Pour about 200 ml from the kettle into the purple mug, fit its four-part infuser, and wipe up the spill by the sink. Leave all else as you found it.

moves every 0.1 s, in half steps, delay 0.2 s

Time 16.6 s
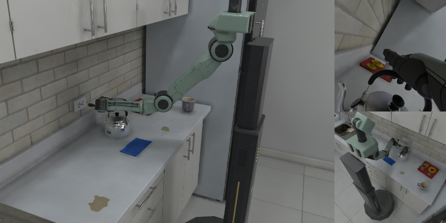C523 R429700721508587549541453578000t580614596i530597625m506601633r482595627e501655665

R500500500i500494498m500493497r501494497
Ri499485492m500483491r501484491
R500500500i499485491m500483491r501484491
Ri500486490m500485489r501486490
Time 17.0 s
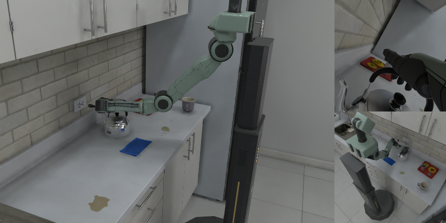C523 R429701721508587548541453578000t580614596i530590622m506593629r483587623e501655665

Ri500488489m500487488r501488488
Ri500498498m500498498r500498498
Rt499500500i500498498m500498498r500498498
Rt498501500i500498498m500498497r500498498
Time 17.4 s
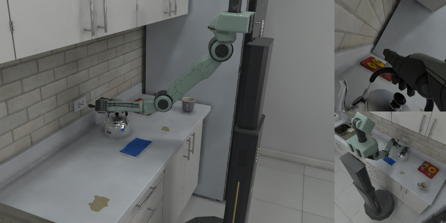C523 R429701721508587548541453578000t580614596i529574610m506576616r484571611e501655665

Rt498501499i500497497m500497497r500497497
Rt496502499i500497497m500496496r500497497
Ri500497497m500497496r500497497
Rt495502499i500497496m500496496r500497496
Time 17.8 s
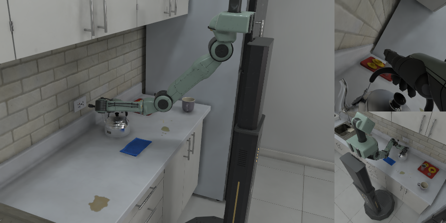C523 R429701721508587548541453578000t577616595i529572608m506574614r484570609e501655665

Rt495502499i500497496m500496495r500497496
Rt495502499i500497495m500496495r500497496
Rt496501499i500497496m501497495r500497496
Rt497501499i500498496m501497496r500498497
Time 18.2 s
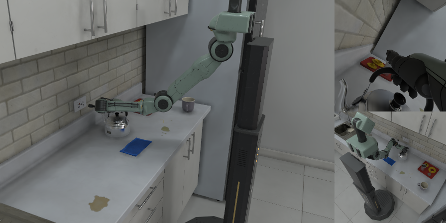C523 R429701721508587548541453578000t571618594i529568603m506569608r484565604e501655665

Ri500498496m500497496r500498497
Rt499501500i500498496m500498496r500498497
Rt498501500m500498496r500498497
Rt497501500i500499498
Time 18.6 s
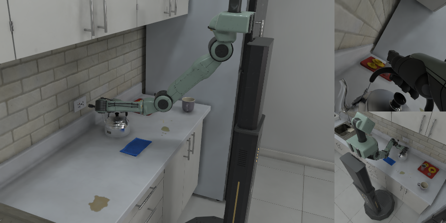C523 R429701721508587548541453578000t568619593i529565598m506566602r484563600e501655665

Ri500499498m500499498r500499498
Rt499500500m500499498
R500498500t501500500i500499498
R500496500m500499498r500499498
